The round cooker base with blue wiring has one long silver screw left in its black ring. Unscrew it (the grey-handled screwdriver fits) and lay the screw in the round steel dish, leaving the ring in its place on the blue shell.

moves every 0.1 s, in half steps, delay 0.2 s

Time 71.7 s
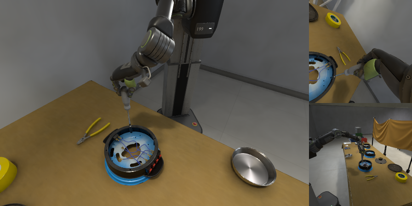C541 R474581355500599514405495532018t518532613i525565613m509566614r488541561l474546551e514509414

R503510501500470500500e506474510
R500510500502440499500e507444526
R502510499502412499500e502426541
R502510499502400499500e492428550
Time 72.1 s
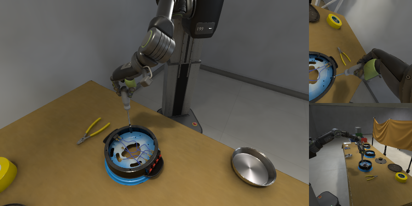C541 R474581355499599514405495530018t518532613i525565613m509566614r488541561l474546551e514508414

R502510499500390500500e482434557
R502510499500384500500e472446556
R506510501502380499500e460458556
R507510503502382499500e442474551
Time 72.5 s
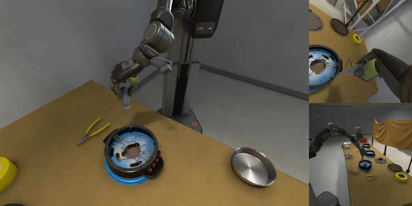C541 R474581354492599512404495472018t518532613i525565613m509566614r488541561l474546551e513494424

R507510503502394499500e421494550
R504510502502410499500e385520558
R503504501500440500500e395532555
R503498501
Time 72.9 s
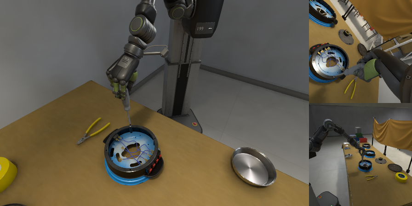C541 R474581353486599502459496409018t518532613i525565613m509566614r488541561l474546551e502488435

R501494502501514502500
R504494502501550502500
R506494501500574500500
R504494500500590500500
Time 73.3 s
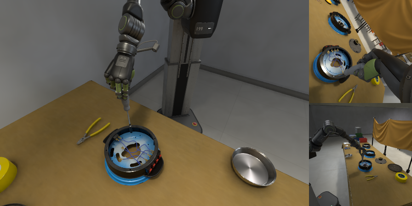C541 R474581353486599499480496402018t518532613i525565613m509566614r488541561l474546551e491490441

R497496502498604501500e572516445
R496498505498610501500
R499500506500612500500
R503498505500614500500e527564438
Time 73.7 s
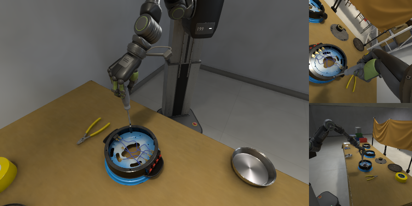C541 R474580353487599506436496423018t518532613i525565613m509566614r488541561l474546551e509488431

R502498506500610500500
R503498505500590500500
R502500506502564499500
R500500507500538500500
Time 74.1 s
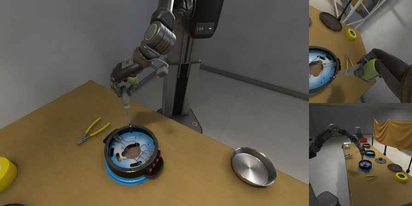C541 R474580354495599513400495498018t518532613i525565613m509566614r488541561l474546551e515499419

R500498504500522500500
hold
hold
R501496502500500500500
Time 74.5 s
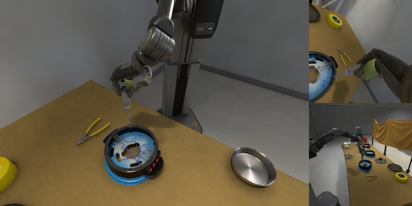C541 R474581355500599514405496531018t518532613i525565613m509566614r488541561l474546551e514508414

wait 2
R502498503
hold
R502498503
R501500502
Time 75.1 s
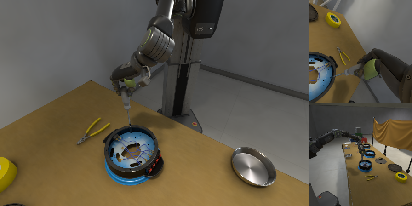C541 R474581355501599515405496532018t518532613i525565613m509566614r488541561l474546551e514509414

R499504503
R499508503
R502510503500486500500
R503506501500458500500e507458519
R503506501500428500500
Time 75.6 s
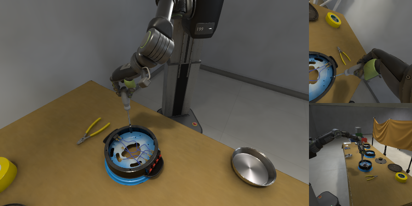C541 R474582355500599514405496532018t518532613i525565613m509566614r488541561l474546551e514510414

R500506500500408500500
R500506500500396500500e489428554
R502506499500388500500
R504506500500382500500
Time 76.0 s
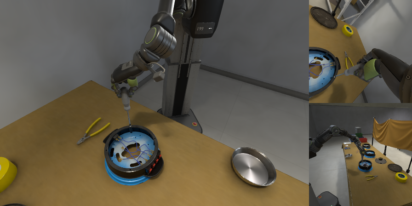C541 R474582354494599513400495492018t518532613i525565613m509566614r488541561l474546551e515499419

R506506501502380499500e455464552
R506506501502386499500
R504506502500402500500
R504504502500420500500
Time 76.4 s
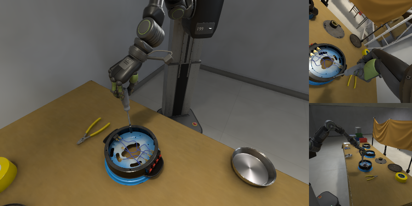C541 R474582353488599507427495432018t518532613i525565613m509566614r488541561l474546551e508488430

R504498502500452500500
R503492501500486500500
R501490502501530502500
R506490501500560500500e605466450
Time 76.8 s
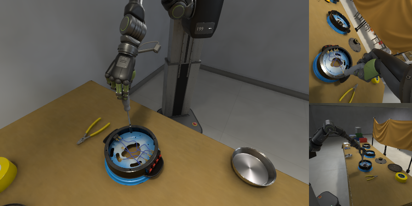C541 R474582353486599499480496402018t518532613i525565613m509566614r488541561l474546551e489491442

R506494501498582501500e612478441
R501496502498596501500
R495498503498608501500e560522445
R496500505500612500500
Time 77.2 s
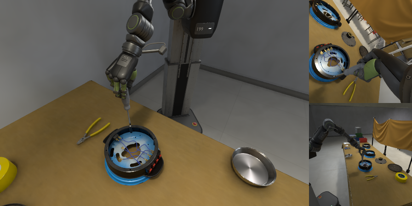C541 R474580354486599503452496412018t518532613i525565613m509566614r488541561l474546551e504487435

R500498504500614500500
R503498505500614500500e524570437
R503498505500604500500
R503500505502580499500
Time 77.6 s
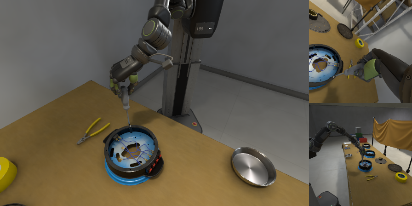C541 R473580354492599511405495469018t518532613i525565613m509566614r488541561l474546551e513493424

R502498506502552499500
R500498507500530500500
R500496504500516500500
R500496504500508500500
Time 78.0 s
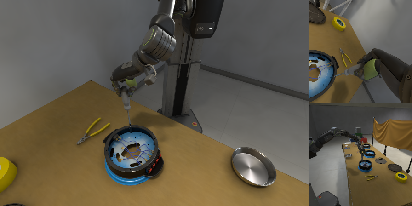C541 R474581355499599515403496525018t518532613i525565613m509566614r488541561l474546551e515507415

hold
R501498502
hold
hold
